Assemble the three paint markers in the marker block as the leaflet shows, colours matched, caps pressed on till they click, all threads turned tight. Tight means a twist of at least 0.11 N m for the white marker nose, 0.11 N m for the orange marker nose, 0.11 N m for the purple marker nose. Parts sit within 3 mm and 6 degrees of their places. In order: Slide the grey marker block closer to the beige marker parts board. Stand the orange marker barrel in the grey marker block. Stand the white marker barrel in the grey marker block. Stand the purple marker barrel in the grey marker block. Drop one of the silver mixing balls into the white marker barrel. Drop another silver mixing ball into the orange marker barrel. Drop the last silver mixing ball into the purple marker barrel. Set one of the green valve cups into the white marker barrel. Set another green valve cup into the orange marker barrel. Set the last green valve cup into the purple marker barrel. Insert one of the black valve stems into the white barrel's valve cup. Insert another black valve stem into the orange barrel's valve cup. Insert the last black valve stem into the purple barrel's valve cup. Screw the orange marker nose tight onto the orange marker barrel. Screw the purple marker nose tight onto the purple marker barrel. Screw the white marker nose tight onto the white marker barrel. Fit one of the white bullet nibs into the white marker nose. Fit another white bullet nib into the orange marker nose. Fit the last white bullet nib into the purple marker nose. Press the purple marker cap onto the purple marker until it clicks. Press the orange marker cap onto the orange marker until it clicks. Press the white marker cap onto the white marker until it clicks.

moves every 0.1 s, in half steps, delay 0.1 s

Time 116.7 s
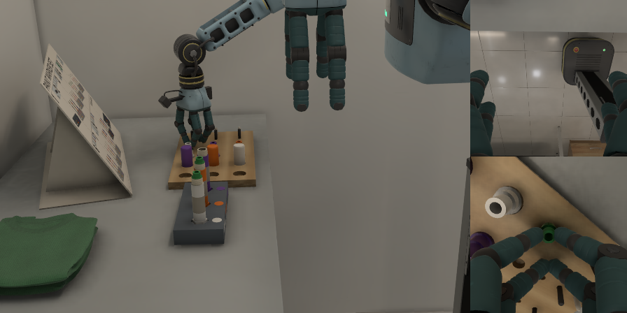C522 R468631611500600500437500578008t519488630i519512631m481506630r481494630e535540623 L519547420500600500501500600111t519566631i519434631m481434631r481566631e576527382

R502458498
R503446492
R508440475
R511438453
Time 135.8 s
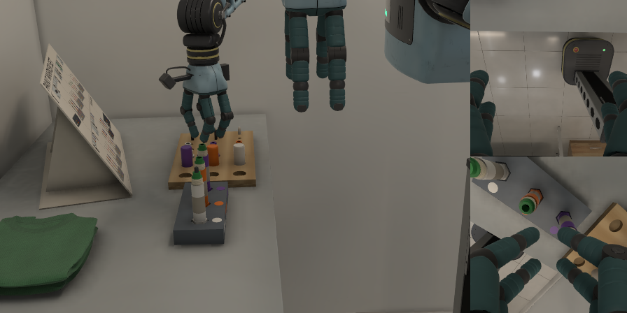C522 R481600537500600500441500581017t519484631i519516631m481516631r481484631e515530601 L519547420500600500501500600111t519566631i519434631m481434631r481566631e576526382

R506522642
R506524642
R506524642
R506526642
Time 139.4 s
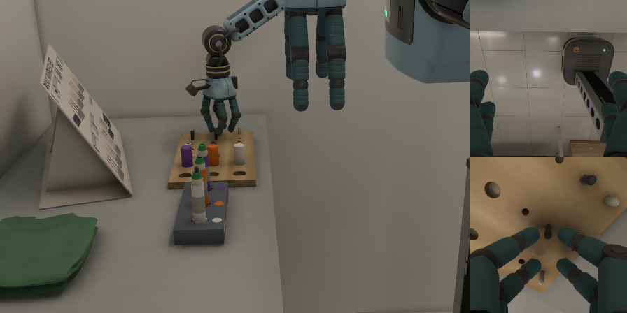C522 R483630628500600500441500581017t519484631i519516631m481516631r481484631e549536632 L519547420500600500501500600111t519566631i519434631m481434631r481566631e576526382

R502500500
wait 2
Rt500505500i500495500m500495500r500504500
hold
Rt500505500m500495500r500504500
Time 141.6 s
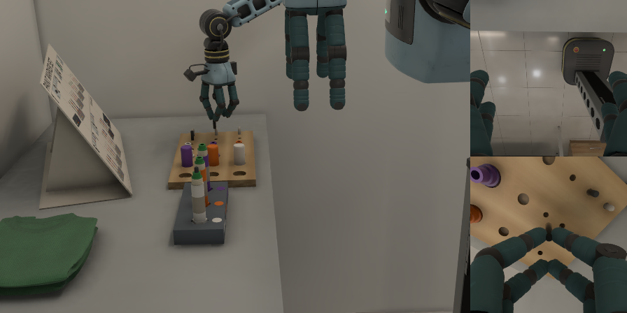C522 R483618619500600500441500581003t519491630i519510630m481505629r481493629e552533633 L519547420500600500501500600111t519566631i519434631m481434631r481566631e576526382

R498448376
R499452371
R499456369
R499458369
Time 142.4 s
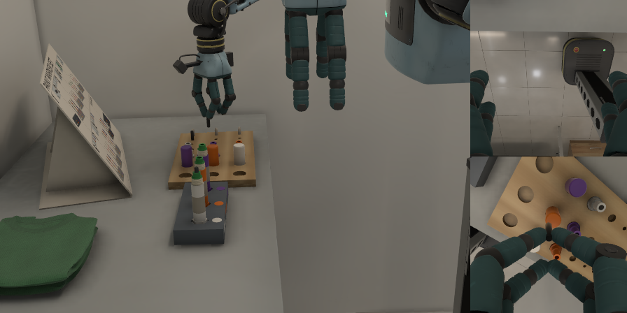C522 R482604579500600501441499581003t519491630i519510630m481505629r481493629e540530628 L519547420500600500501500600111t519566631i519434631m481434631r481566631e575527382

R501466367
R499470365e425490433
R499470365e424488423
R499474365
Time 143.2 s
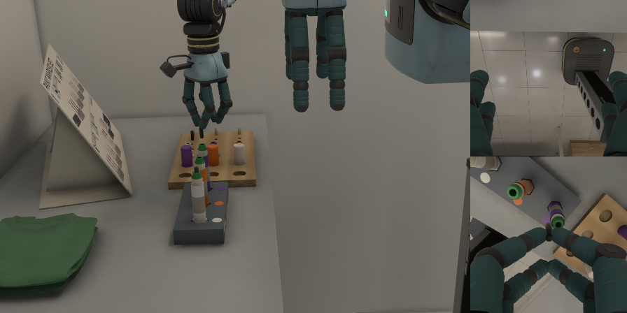C522 R481595537500600501441500581003t519491630i519510630m481505629r481493629e518528605 L519547420500600500501500600111t519566631i519434631m481434631r481566631e576526382

R502510436
R502512464
R502508484
hold
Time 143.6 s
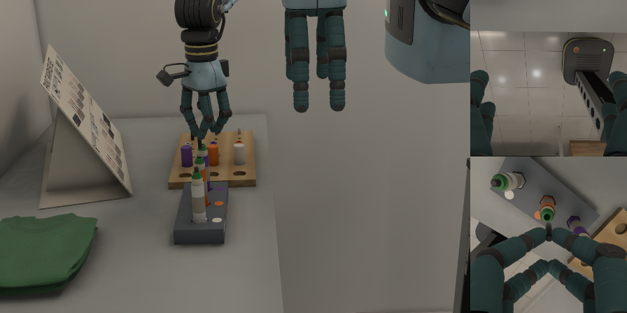C522 R481597526500600501441500581003t519491630i519510630m481505629r481493629e512529595 L519547420500600500501500600111t519566631i519434631m481434631r481566631e576526382

hold
R502500502
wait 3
R502500504
R503500506
hold
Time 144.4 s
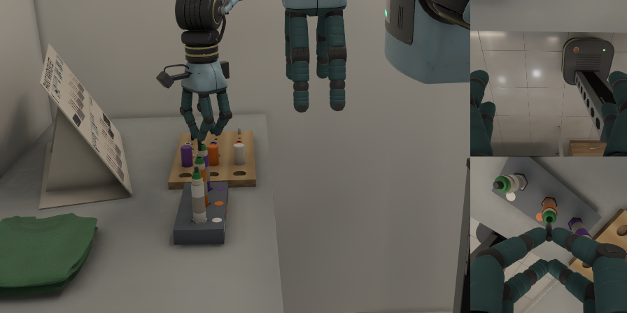C522 R481597526500600500441500581003t519491630i519510630m481505629r481493629e512529595 L519547420500600500501500600111t519566631i519434631m481434631r481566631e576526382

hold
hold
hold
R498506500
R498512498
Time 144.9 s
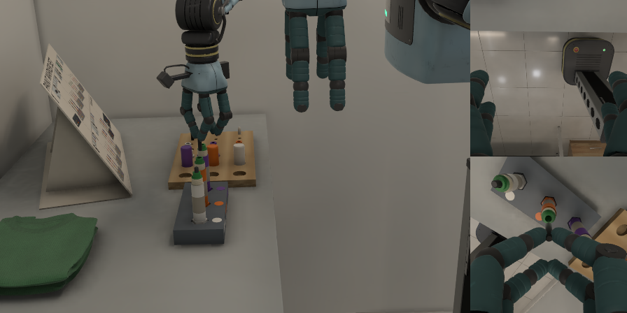C522 R481597526500600500441500581003t519491630i519510630m481505629r481493629e512529595 L519547420500600500501500600111t519566631i519434631m481434631r481566631e576526382

R498514498
R498516498
R500520500
R502526502
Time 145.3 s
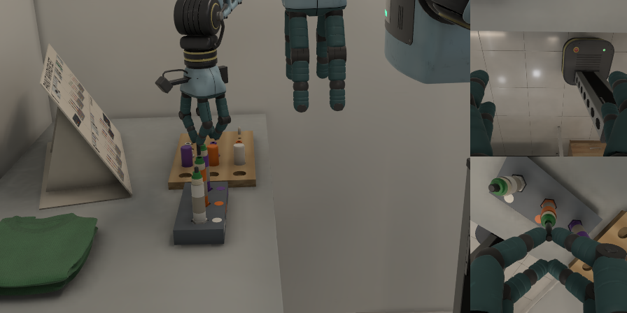C522 R480599526500600500441500581003t519491630i519510630m481505629r481493629e512530594 L519547420500600500501500600111t519566631i519434631m481434631r481566631e576526382

R502528502
R502530502
R502524502
R502518502
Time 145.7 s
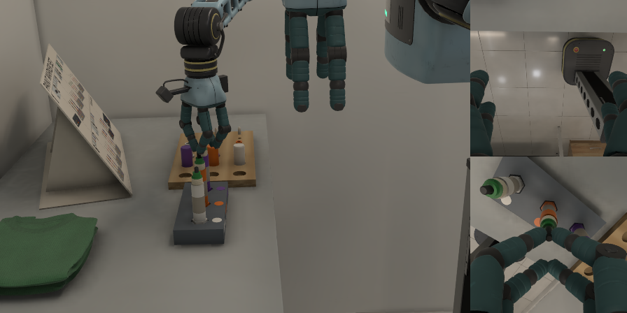C522 R480604526500600500441500581003t519491630i519510630m481505629r481493629e512532594 L519547420500600500501500600111t519566631i519434631m481434631r481566631e576526382

hold
hold
hold
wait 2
Rt500504499i500494498m500496499r500504499
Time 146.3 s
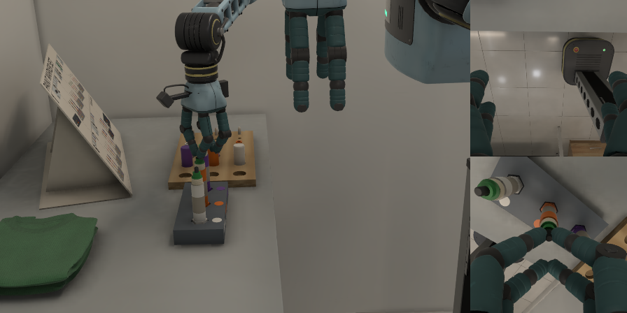C522 R480606526500600500441500581003t519491630i519510630m481505629r481493629e512533593 L519547420500600500501500600111t519566631i519434631m481434631r481566631e576526382

Rt500501500i500501500m500501500r500501500
Rt500498500i500502500m500502500r500498500
Rt500496500i500504500m500504500r500496500
Rt500496500m500504500
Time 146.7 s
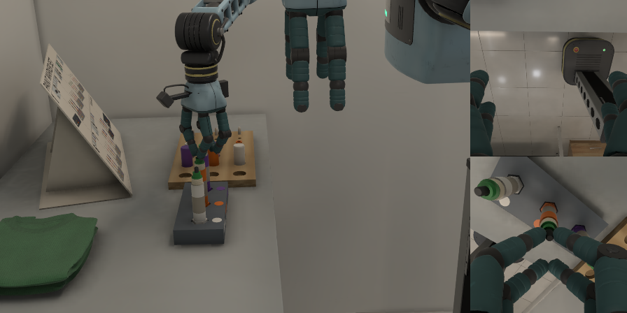C522 R480606526500600500441500581006t519490631i519512631m481507629r481492629e512533593 L519547420500600500501500600111t519566631i519434631m481434631r481566631e576526382

Rt500496500m500504500r500497500
Rt500497500i500502500m500505501r500496501
Rm500505501r500496501
R502492502r500496501
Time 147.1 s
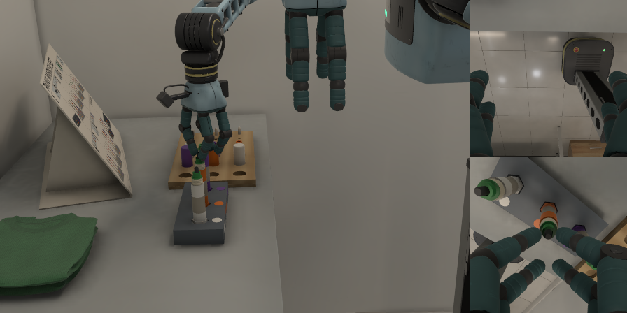C522 R480606526500600500441500581014t519485631i519515631m481512630r481488630e512533593 L519547420500600500501500600111t519566631i519434631m481434631r481566631e576526382

R502476502t500499500m500503501r500497501
R501464510i500501500
R500460520
R498468542
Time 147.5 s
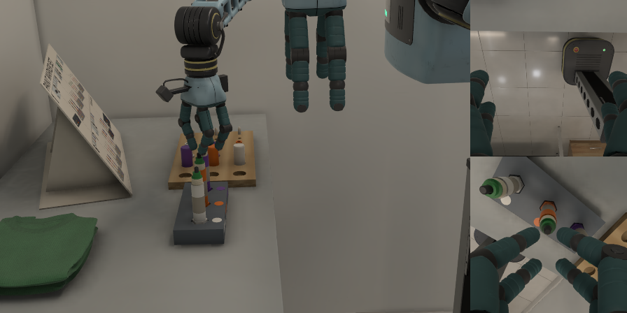C522 R480602526500600500441500581016t519484631i519516631m481515631r481485631e512532594 L519547420500600500501500600111t519566631i519434631m481434631r481566631e576526382

R495480571
R492492597
R488502618r500499500e542488574
R487510628
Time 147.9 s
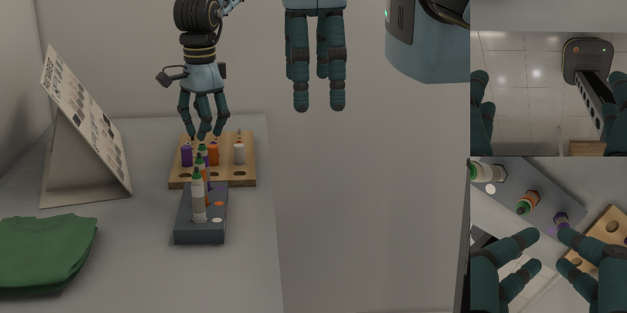C522 R479599537500600500441500581016t519484631i519516631m481516631r481484631e515530601 L519547420500600500501500600111t519566631i519434631m481434631r481566631e576526382

R487514634
R487518634
R487520634
R487524634
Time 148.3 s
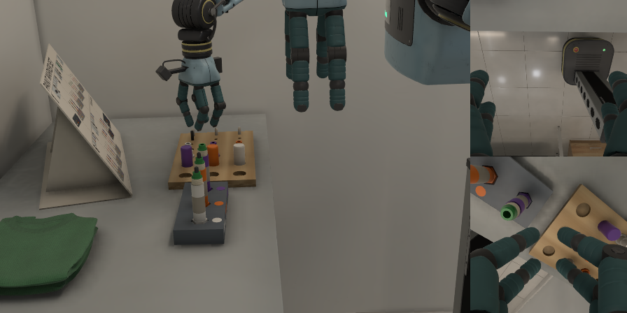C522 R476602557500600500441500581016t519484631i519516631m481516631r481484631e524529614 L519547420500600500501500600111t519566631i519434631m481434631r481566631e576527382

R487526636
R487528634
R487530634
R487532632
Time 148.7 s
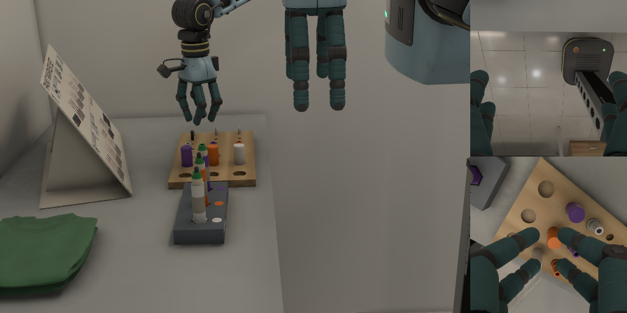C522 R474606579500600499441501581016t519484631i519516631m481516631r481484631e533531622 L519547420500600500501500600111t519566631i519434631m481434631r481566631e576527382

R487534632
R487536632e524504516
R487536632
R489540630
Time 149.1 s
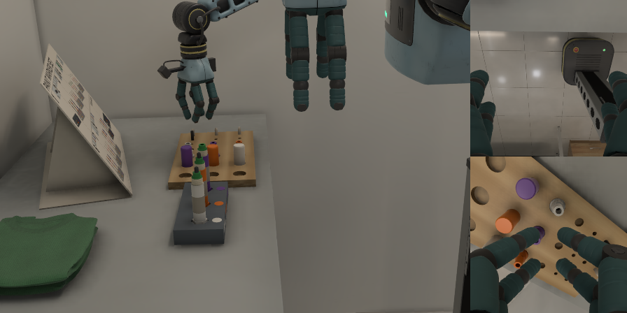C522 R472611599501600499441501581016t519484631i519516631m481516631r481484631e539532626 L519547420500600500501500600111t519566631i519434631m481434631r481566631e576527382

R489542628
R490544620
R490544603
R492542581
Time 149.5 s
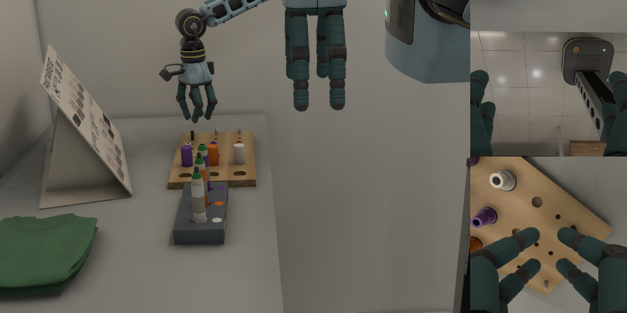C522 R469618619501600499441501581016t519484631i519516631m481516631r481484631e540534627 L519547420500600500501500600111t519566631i519434631m481434631r481566631e576526382

R495536555
R497528530
R499516514
hold
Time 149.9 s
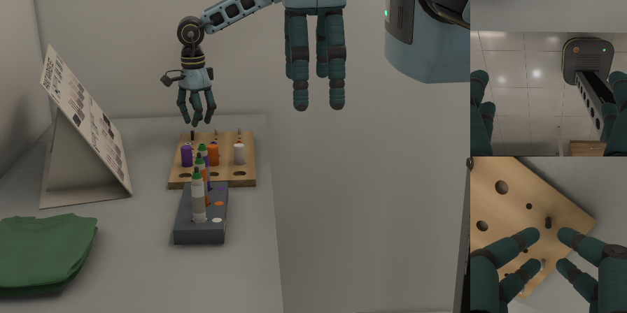C522 R468624628501600500441501581016t519484631i519516631m481516631r481484631e538537626 L519547420500600500501500600111t519566631i519434631m481434631r481566631e576526382

hold
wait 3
R502498498
R502498496
hold
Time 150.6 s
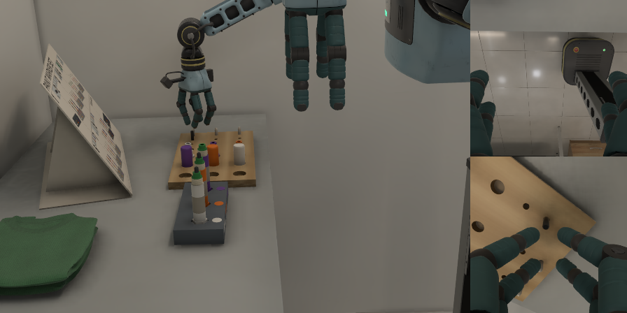C522 R468625629500600500441500581016t519484631i519516631m481516631r481484631e538537625 L519547420500600500501500600111t519566631i519434631m481434631r481566631e576526382

hold
hold
hold
R504512500
R504526498
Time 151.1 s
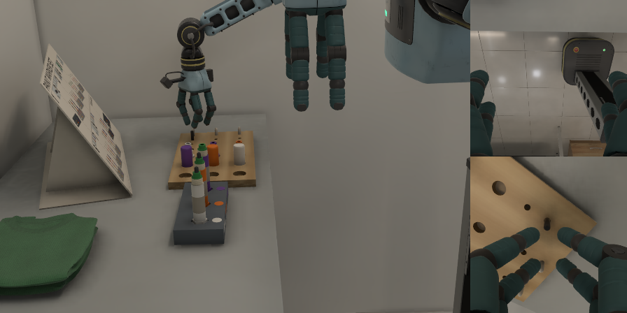C522 R468625628500600500441500581016t519484631i519516631m481516631r481484631e538537625 L519547420500600500501500600111t519566631i519434631m481434631r481566631e576526382

R504534498
R502530498
R502518498
R502508500
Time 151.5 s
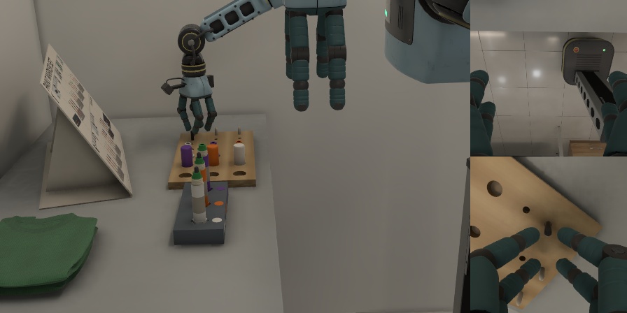C522 R468629628500600500441500581016t519484631i519516631m481516631r481484631e537539624 L519547420500600500501500600111t519566631i519434631m481434631r481566631e576526382

hold
hold
hold
Rt500504500i500496500m500496500r500504500
R502500500
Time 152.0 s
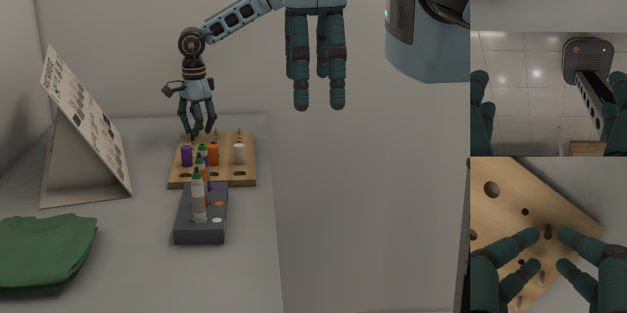C522 R468630628500600500441500581016t519484631i519516631m481516631r481484631e537540624 L519547420500600500501500600111t519566631i519434631m481434631r481566631e576526382

Rt500504500i500496500m500496500r500504500
Ri500498500m500499500
Rt500503499i500495498m500495498r500505498
Rt500502500i500498500m500498500r500502500
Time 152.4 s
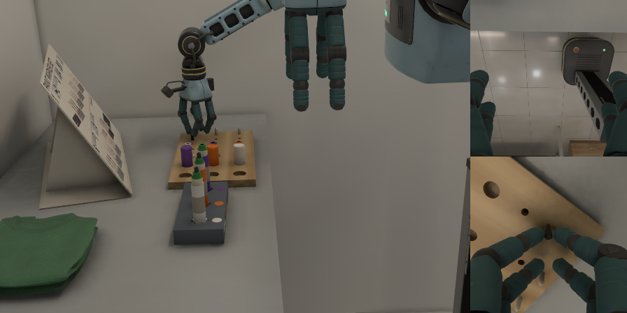C522 R468630628500600500441500581008t519489631i519512631m481512631r481488631e537540624 L519547420500600500501500600111t519566631i519434631m481434631r481566631e576526382

Rt500502499i500497499m500496499r500504499
Rt500505498i500492497m500493497r500507497
Rt500507497i500488495m500490495r500510495
hold
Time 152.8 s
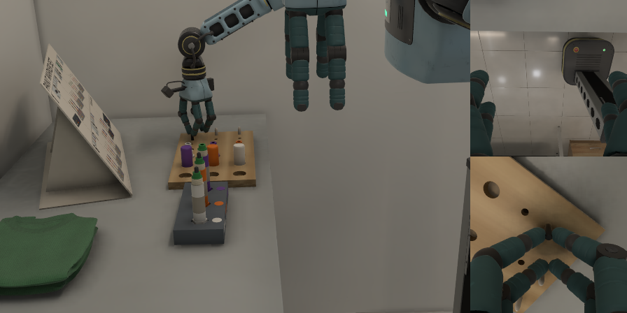C522 R468630628500600500441500581004t519490630i519510630m481507629r481493629e537540624 L519547420500600500501500600111t519566631i519434631m481434631r481566631e576526382

R502490500
R502474500m500493497r500507497
R502456500
R504442500
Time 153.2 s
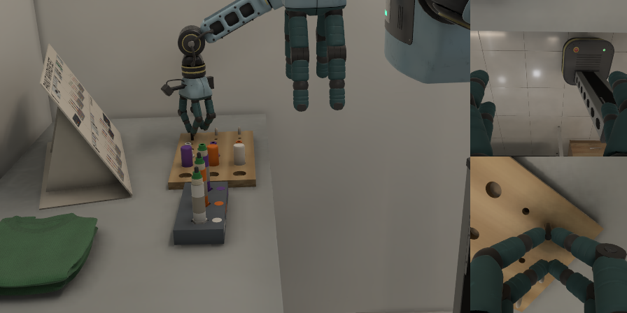C522 R468628628500600500441500581003t519490630i519509630m481506628r481494628e537540624 L519547420500600500501500600111t519566631i519434631m481434631r481566631e576526382

R505436489
R507438473
R509440447
R512442420
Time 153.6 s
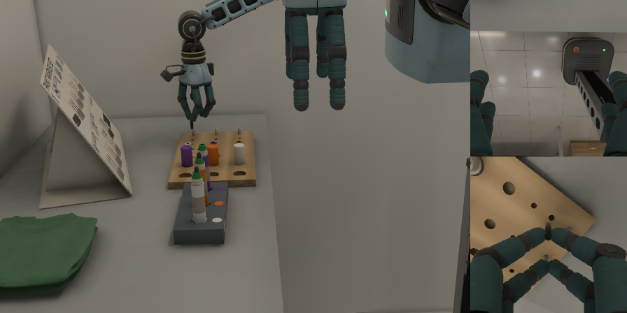C522 R469619626500600500441500581003t519490630i519509630m481506628r481494628e540536627 L519547420500600500501500600111t519566631i519434631m481434631r481566631e576526382

R516442400e507474507
R519444386e500478502
R522446377e494478499
R524450373
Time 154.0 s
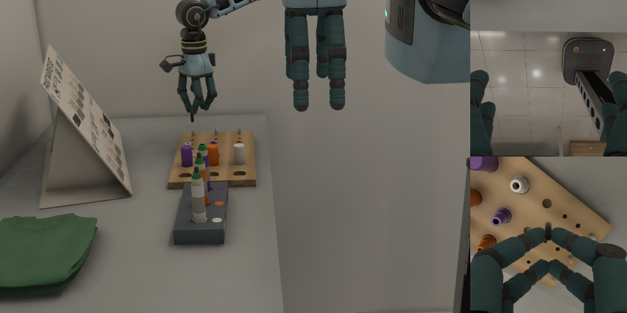C522 R471610611500600501441499581003t519490630i519509630m481506628r481494628e542532629 L519547420500600500501500600111t519566631i519434631m481434631r481566631e576527382

R523454371
R523456369
R521460369
R521462369
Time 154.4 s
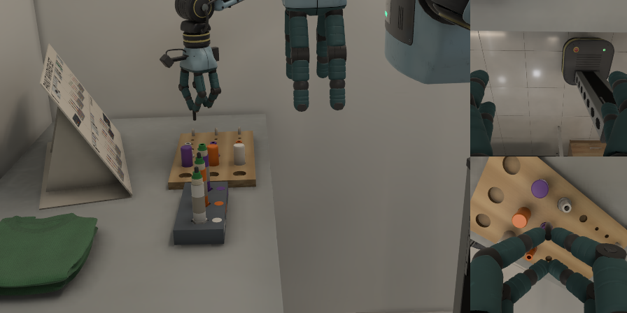C522 R474603590500600501441499581003t519490630i519509630m481506628r481494628e540529627 L519547420500600500501500600111t519566631i519434631m481434631r481566631e576527382

R523464369
R523466367e446486459
R523470367
R523476369
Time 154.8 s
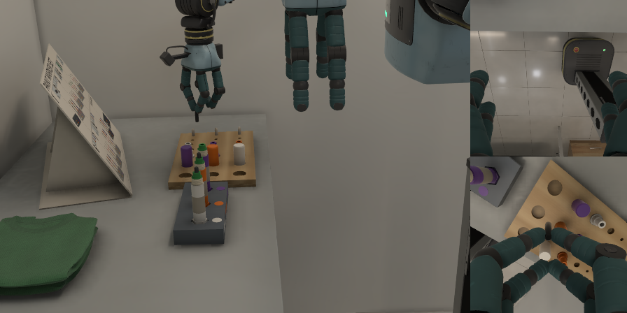C522 R477597569500600501441499581003t519490630i519509630m481506628r481494628e533528622 L519547420500600500501500600111t519566631i519434631m481434631r481566631e576527382

R522482377
R521490387
R517500412
R514510436
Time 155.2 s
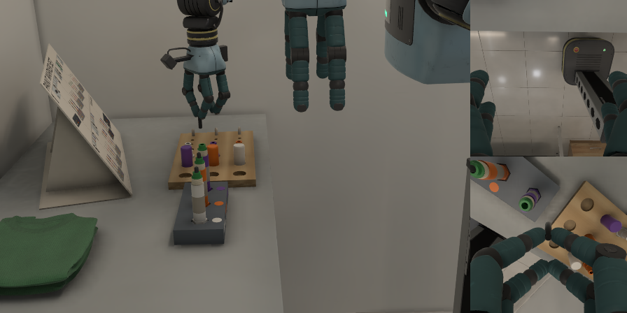C522 R480595550500600501441499581003t519490630i519509630m481506628r481494628e524527614 L519547420500600500501500600111t519566631i519434631m481434631r481566631e576526382

R508512463
R506510483
hold
hold
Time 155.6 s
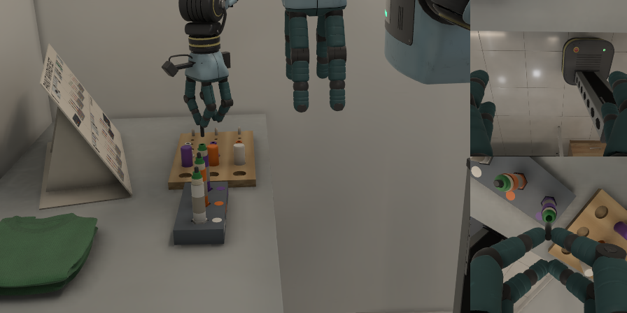C522 R481596543500600500441500581003t519490630i519509630m481506628r481494628e520528609 L519547420500600500501500600111t519566631i519434631m481434631r481566631e576527382

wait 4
R500500504
hold
hold
hold
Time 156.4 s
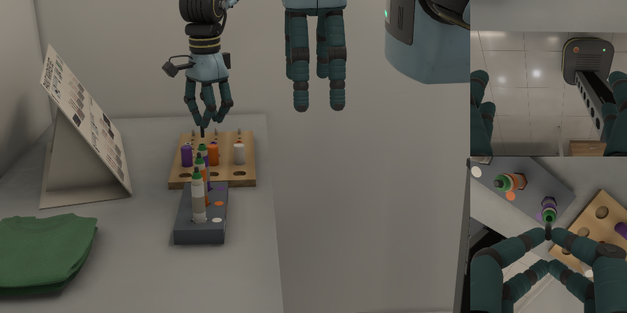C522 R481597544500600500441500581003t519490630i519509630m481506628r481494628e520528609 L519547420500600500501500600111t519566631i519434631m481434631r481566631e576527382

hold
R500506500
R498512500
R498516498
R500516500
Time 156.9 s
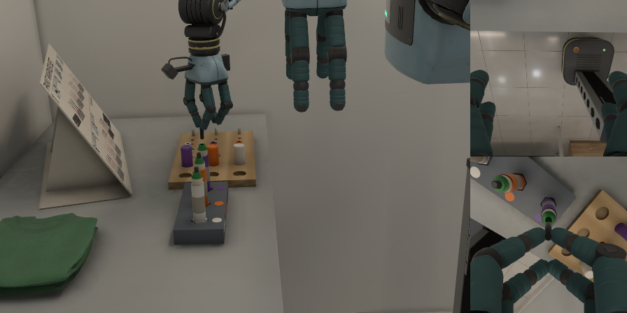C522 R481598544500600500441500581003t519490630i519509630m481506628r481494628e520528608 L519547420500600500501500600111t519566631i519434631m481434631r481566631e576527382

R500520500
R502524502
R502530502
R504530502
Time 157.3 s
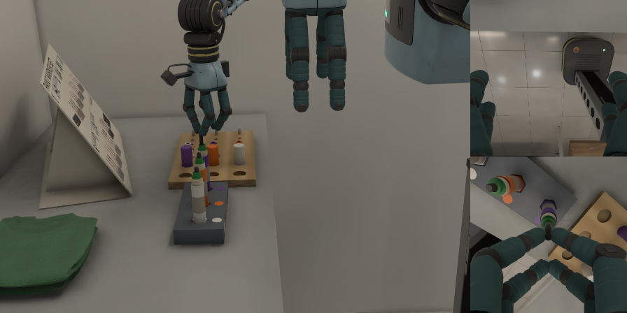C522 R481601543500600500441500581003t519490630i519509630m481506628r481494628e519530608 L519547420500600500501500600111t519566631i519434631m481434631r481566631e576527382

R502526502
R502516502
R502508502
hold
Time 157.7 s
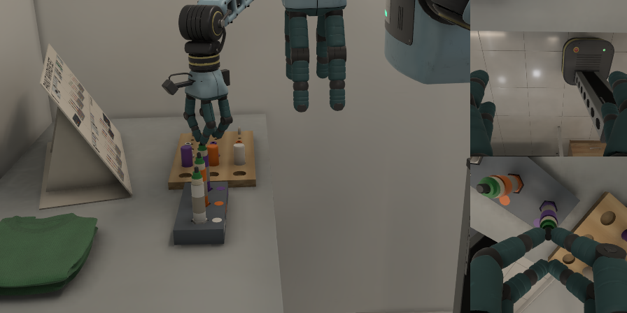C522 R481605543500600500441500581003t519490630i519509630m481506628r481494628e519532607 L519547420500600500501500600111t519566631i519434631m481434631r481566631e576527382

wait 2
R502500502t500503499i500495498m500496499r500504499
Rt500499500i500499500m500499500r500499500
Rt500498500i500502500m500502500r500498500
Rt500496500i500504500m500504500r500496500
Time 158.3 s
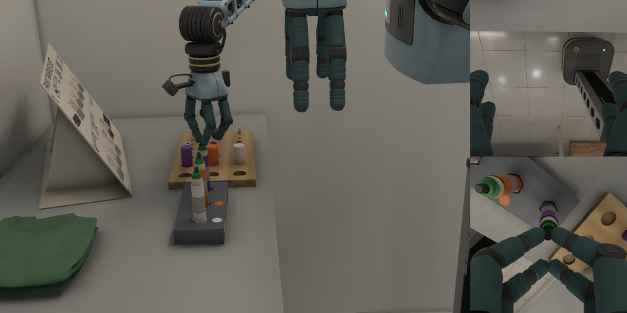C522 R481605543500600500441500581005t519489630i519510630m481506629r481493629e519532607 L519547420500600500501500600111t519566631i519434631m481434631r481566631e576527382

Rt500490500i500511500m500512501r500490501
Rt500490500i500511500m500513501r500488501
Rt500493501i500509501m500511502r500489502
Rt500497501m500507501
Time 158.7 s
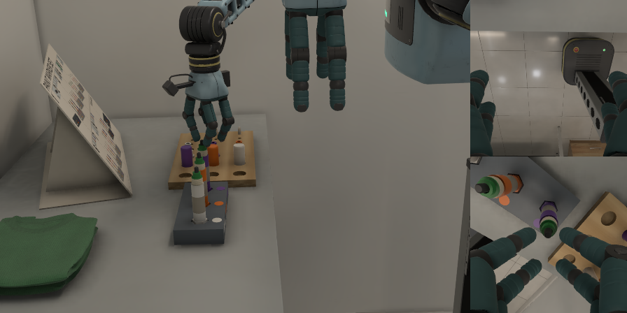C522 R481605543500600500441500581024t519479630i519520630m481517630r481483630e519532607 L519547420500600500501500600111t519566631i519434631m481434631r481566631e576527382

Rr500496501
hold
R502490502
R502476502
R503464506
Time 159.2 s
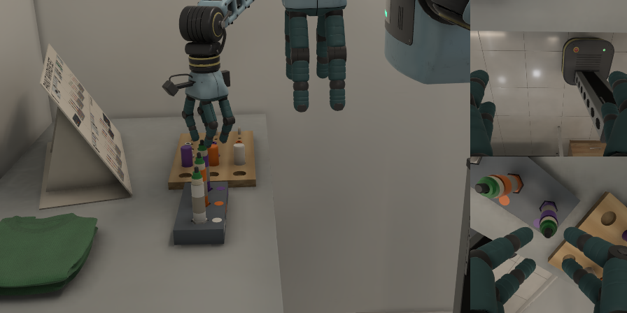C522 R481605543500600500441500581029t519478631i519522631m481522631r481478631e519532607 L519547420500600500501500600111t519566631i519434631m481434631r481566631e576527382

R508458517
R514466537500498498500
R520478562
R529496588e555488565
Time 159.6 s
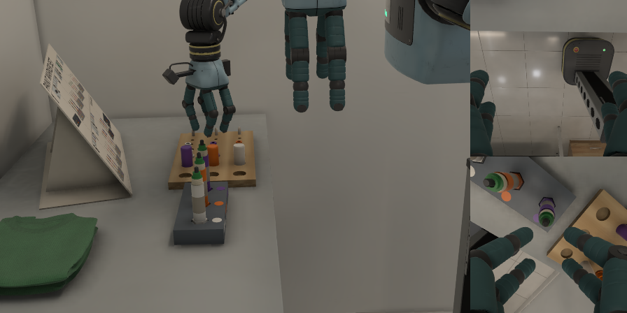C522 R481600545500600500441500581029t519478631i519523631m481522631r481478631e521529610 L519547420500600500501500600111t519566631i519434631m481434631r481566631e576527382

R535510609500498500500
R540522621500498500500
R543532626500496500500
R543538626
